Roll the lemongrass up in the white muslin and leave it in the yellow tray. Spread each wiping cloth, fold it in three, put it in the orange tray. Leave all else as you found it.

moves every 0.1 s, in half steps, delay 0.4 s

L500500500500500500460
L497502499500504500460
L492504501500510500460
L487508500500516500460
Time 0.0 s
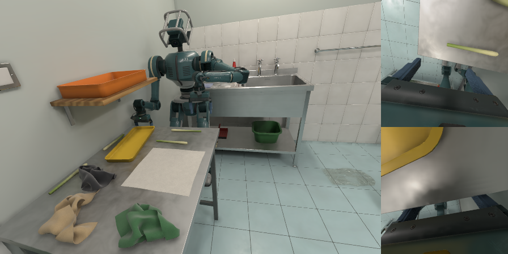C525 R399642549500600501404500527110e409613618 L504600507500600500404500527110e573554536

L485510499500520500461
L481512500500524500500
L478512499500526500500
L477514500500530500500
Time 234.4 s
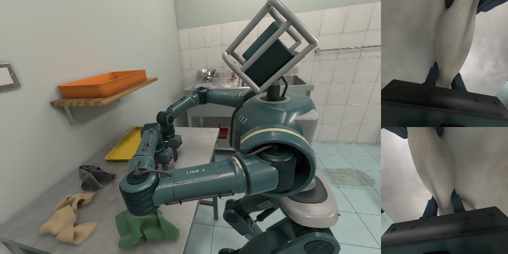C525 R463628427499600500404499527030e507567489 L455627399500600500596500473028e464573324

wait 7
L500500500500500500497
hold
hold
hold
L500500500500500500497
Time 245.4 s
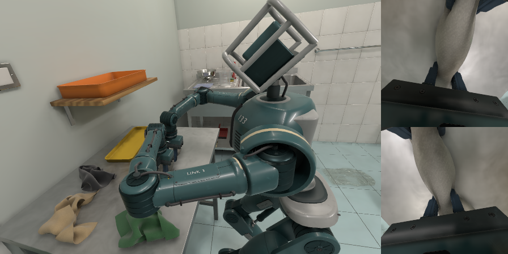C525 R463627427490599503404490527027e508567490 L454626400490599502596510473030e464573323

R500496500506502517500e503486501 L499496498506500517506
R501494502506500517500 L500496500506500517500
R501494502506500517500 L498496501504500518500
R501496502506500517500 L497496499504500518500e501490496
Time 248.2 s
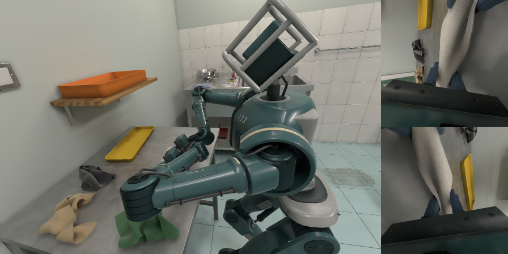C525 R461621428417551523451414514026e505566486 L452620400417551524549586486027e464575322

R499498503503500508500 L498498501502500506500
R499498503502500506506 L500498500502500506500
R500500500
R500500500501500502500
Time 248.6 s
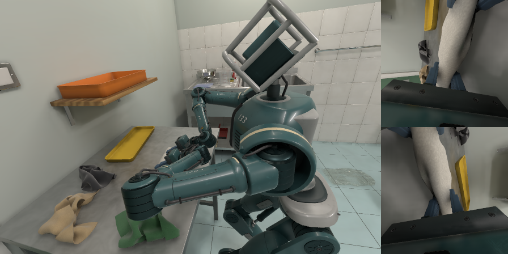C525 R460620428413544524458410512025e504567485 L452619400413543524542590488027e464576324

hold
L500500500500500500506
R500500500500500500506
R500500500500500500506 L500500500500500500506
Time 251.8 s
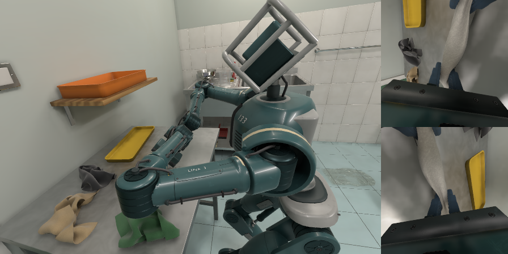C525 R456616430438576518426436521016e509559491 L448615402438576518574565480018e465567318

R484500503493500479500e499494496 L482500504495500479500e499492509
R483500506494500481500 L480502505493500479500
R481500506493500479500 L480500505493500479500
R480504505493500479500 L483502506495500479500
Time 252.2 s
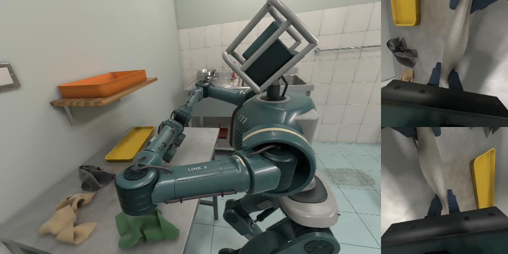C525 R453615430451586514417449523016e510558492 L445614402450586515583552477018e465566319

R480502505494500481500 L481502506495500479500
R481500506494500481500 L480502505493500479500
R481502506495500479500 L481502506494500481500
R479506507495500479500 L479504507495500480500
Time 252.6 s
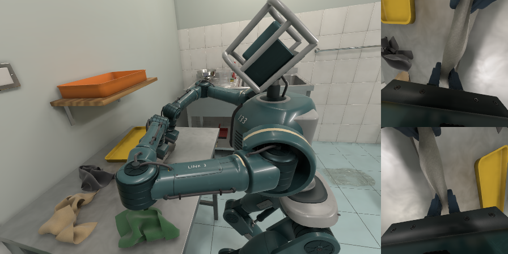C525 R449615431465593510410463525016e509559490 L441615403465593511590537475018e464565322

R477508506494500481500 L477510506495500480500
R477512506494500483500 L477512506494500481500
R479512507497500484506 L479512505495500485500
R479512507497500486500 L479510505495500487500
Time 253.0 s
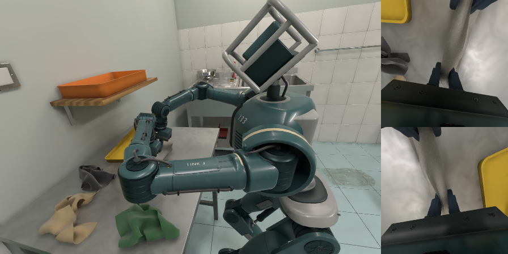C525 R445616433480598506406479526016e506560487 L437615405480598506594521474018e463566328

R483510506496500489500 L480510505496500489500
R485508505496500489500 L485510505496500489500
R489506504497500491500 L489508504497500491500
R490504501498500494500 L491504503498500494500
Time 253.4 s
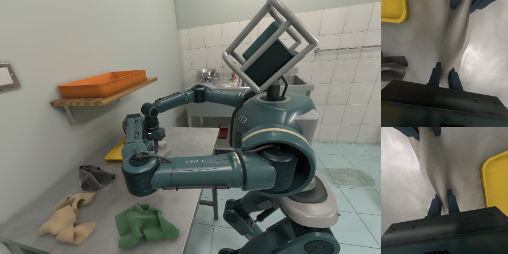C525 R440619434492600503404492527015e502563481 L432618406492600503596508473018e463568334

R494502500499500496500 L496502501
hold
R500500500 L500500500
L500500500499500498500
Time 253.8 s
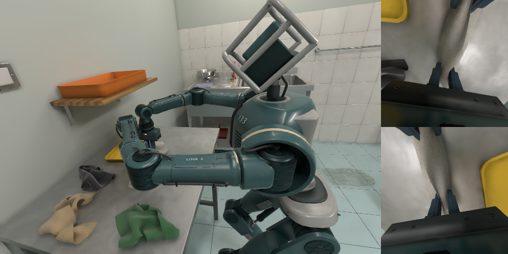C525 R438620435499600500404499527015e500565478 L429619407500600500596500473018e463569339

hold
hold
R502498499501500504500 L500498500501500504500
R502496499502500506500 L502496499503500508500
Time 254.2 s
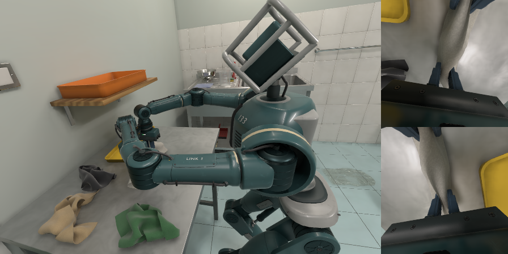C525 R437620435500600500404500527015e500565477 L429620407500600500596500473018e463569339

R503494501503500509500 L504494499503500509500
R504492499504500511500 L504492499503498509500
R506492498504500511500 L504492499504500511500
R506492498504500511500e509486514 L504492499505500513500
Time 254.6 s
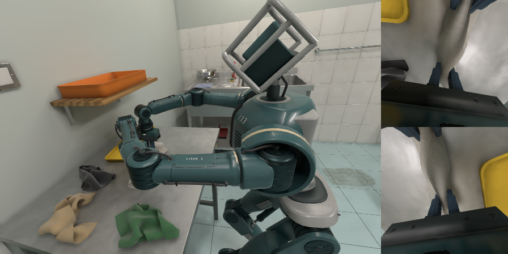C525 R438620435498600501404498527015e500565478 L429619407498600501596502473018e463569338

R506490498505500515500e512482517 L506492498503500516500
R506488500505500515500 L506490498503500516500e501486478
R506490500503502516500 L506488498505500515500
R506490498504502518500 L506488498506498517500
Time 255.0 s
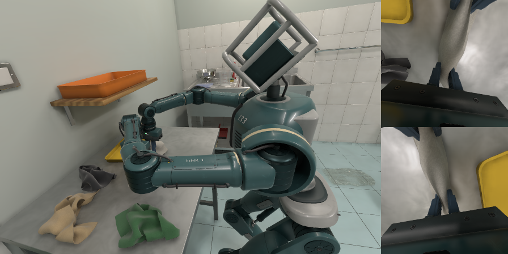C525 R438618434489599503404489527015e502563481 L430618406489599504596512473018e463568334

R506490498506500517500 L506490498506498517500
R506490498505500515500 L504490499505500515500
R504492499505500515500 L504492499503500516500
R504492499506500517500 L502492499504500518500
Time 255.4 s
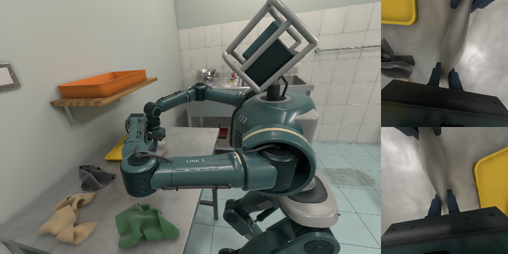C525 R440616434477597507407476527015e505560485 L431615406477597507594524474018e463566329

R504490499506500517500 L502490499506500517500
R504490499503500516500 L504490499505500515500
R504490499503500516500 L504490499506500517500
R504492501506500517500 L504490499506500517500
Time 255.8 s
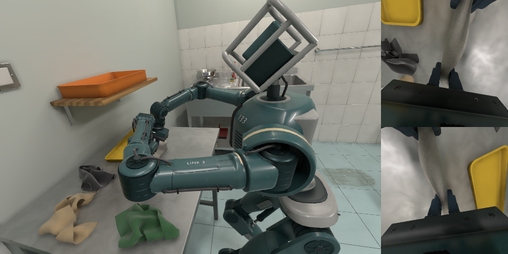C525 R441614434465593510410463525015e507558487 L432614406465593510590537475018e464565326

R504492499506500517500 L504492499504500518500
R504490499506500517500 L504492501503498516500
R504490499503500516500 L504490501505498515500
R504490499503500514500e505490502 L504490499505500513500e503492490
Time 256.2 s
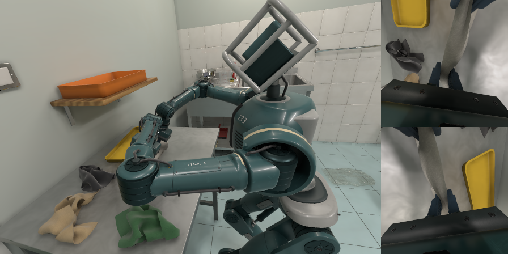C525 R441612434454588513416452524015e508557489 L433611406454588514584548477018e464564323

R502492499504500511500 L502492499504500511500e502492493
R502494499504500511500 L502494499503500509500e501496497
R502496499503502509500 L502496499503500509500
R502496499502502506500 L502496499503500508500
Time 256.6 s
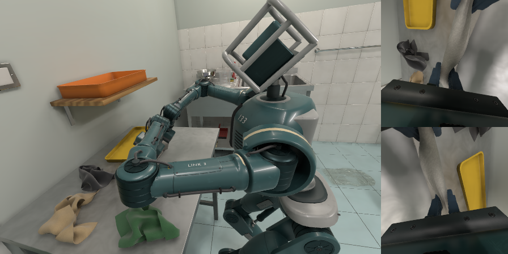C525 R442610433444581515422442522015e510556491 L434610406444581516578558479018e465563321

hold
hold
hold
hold
